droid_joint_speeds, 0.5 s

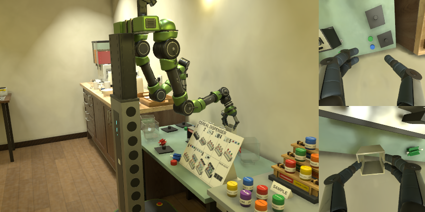R joints -11 13 90 -33 -91 -95, 583 -167 899, 12 14 -98, -28 96 10, 49, tips 0 -32 144, 12 34 146, -12 34 146. L joints 11 16 120 -36 -109 -140, 506 367 1090, 0 0 -100, 32 95 0, 59, tips 0 38 145, 12 -38 146, -12 -38 147. Torso joints 704. Base. Camera -647 -1747 1494, 39 89 -22, 91 -41 -4

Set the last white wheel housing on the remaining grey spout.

[-0.10, -0.21, 0.46, 0.22, 0.24, -0.43, 0.73, 0.000, 0.000, 0.000, 0.000, 0.000, 0.000, 0.000, 0.000, 0.000, 0.00, 0.00, 0.00, 0.00, 0.00, 0.00, 0.53, 0.000, 0.000, 0.000, 0.000, 0.000, 0.000, 0.000, 0.000, 0.000, 0.000, 0.000, 0.000, 0.000]
